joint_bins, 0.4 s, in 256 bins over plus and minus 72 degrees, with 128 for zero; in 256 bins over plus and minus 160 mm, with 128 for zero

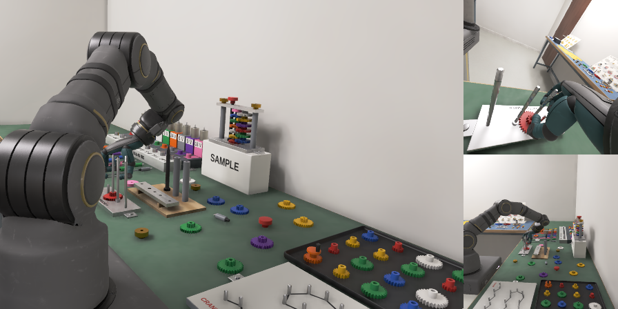R joints -48 51 -3 66 -141 -89 76, 285 388 54, -21 -21 -96, -81 58 5, 13, tips 14 21 90, 14 57 92, 5 37 58. Torso joints 522. Base. Camera -52 -481 333, 61 77 -22, 79 -61 7

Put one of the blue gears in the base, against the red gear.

130 103 122 148 140 141 151 46 128 127 129 128 128 128 128 128 130 128 128 128 128
